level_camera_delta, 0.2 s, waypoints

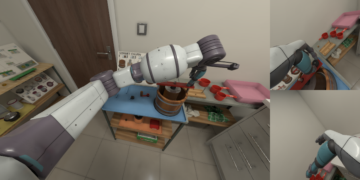R 670 116 125, -13 19 97, 94 -30 18, 119, tips 21 -14 152, 30 130 154, 6 130 155. L 347 343 436, 0 100 1, -49 1 -87, 7, tips 10 -40 153, 33 -79 155, 9 -55 88. Base. Head 10 43. Camera 588, 0 68 73, 100 0 0

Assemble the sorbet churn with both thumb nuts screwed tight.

R500500500t500500500 L499500500500500500493t503479497i499519495m500500500 B500500500
